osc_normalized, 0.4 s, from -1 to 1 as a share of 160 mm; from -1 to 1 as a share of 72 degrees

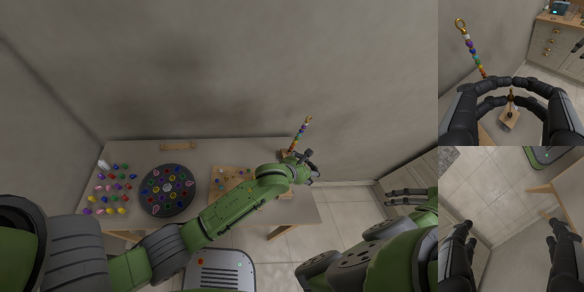R 300 -634 219, 0 0 -100, 51 86 0, 126, tips 18 -74 147, 18 74 147, -18 74 147, -18 -74 147. L 432 -292 259, 51 -68 -53, -80 -60 0, 0, tips 18 8 131, 18 -5 131, -18 -13 131, -18 12 131. Base. Camera 105 1 809, 58 4 -81, 6 -100 0

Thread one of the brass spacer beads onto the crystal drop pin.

[0.000, 0.000, 0.000, 0.000, 0.000, 0.000, -1.00, 0.000, 0.000, 0.000, 0.000, 0.000, 0.000, 0.000, 0.000, 0.000, 0.000, 0.000, 0.000, 0.002, -0.001, -0.525, 0.000, 0.000, 0.000, 0.99, 0.000, 0.000, 0.000, 0.000, 0.000, 0.000, 0.000, 0.000, 0.000, 0.000, 0.000, 0.000, 0.000, 0.000, 0.000]
